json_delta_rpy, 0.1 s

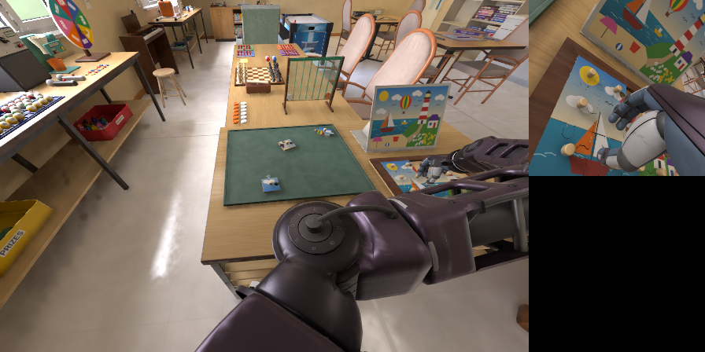R -185 -680 62, -10 2 -100, 25 -97 -4, 31, tips 12 18 104, 20 61 105, 5 61 106, -8 34 55, -18 33 49. Base. Head -60 48. Camera 86 -71 509, 34 -58 -74, -87 -50 0

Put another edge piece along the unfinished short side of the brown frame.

{"arm": {"position": {"x": 29.2, "y": 0.5, "z": 1.2}, "rotation": {"roll": -0.1, "pitch": -0.3, "yaw": 0.9}}}
